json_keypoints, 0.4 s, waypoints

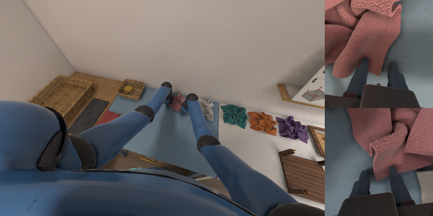R 625 -16 800, 12 11 -99, 86 -50 6, 36. L 668 117 800, 6 -12 -99, -98 17 -8, 36. Base. Camera 99 19 1610, 54 15 -83, 27 -96 0
{"right": {"points": [609.8, -29.2, 918.3, 600.4, -2.3, 798.3, 649.1, -30.4, 801.5]}, "left": {"points": [660.2, 130.5, 918.5, 640.5, 121.4, 797.3, 695.3, 111.7, 802.0]}, "base": [0.0, 0.0, 0.000]}

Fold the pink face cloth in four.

{"right": {"points": [613.5, -31.5, 914.1, 609.0, -7.3, 794.5, 648.2, -29.9, 797.1]}, "left": {"points": [663.2, 130.1, 915.0, 649.7, 120.3, 794.0, 693.8, 112.5, 798.1]}, "base": [0.0, -0.2, 0.000]}
